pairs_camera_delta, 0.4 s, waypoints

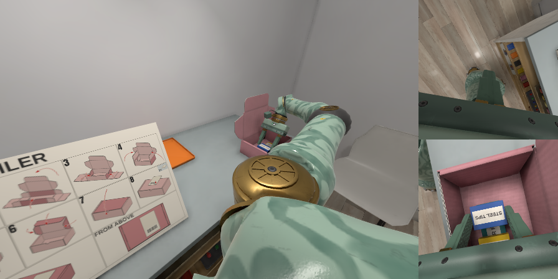R 276 28 691, -36 90 23, -61 -41 67, 58. L -321 354 -67, -17 82 56, 3 -56 83, 0. Base. Head -73 31. Camera 428, 0 -86 -51

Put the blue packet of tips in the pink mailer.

R: position x=+0 y=+19 z=+11 rotation rx=+0.1 ry=+0.1 rz=-0.1 grip=-2 | L: position x=+0 y=+0 z=+0 rotation rx=+0.1 ry=+0.0 rz=+0.0 | base forward=+0 left=+0 turn_left=+0.0
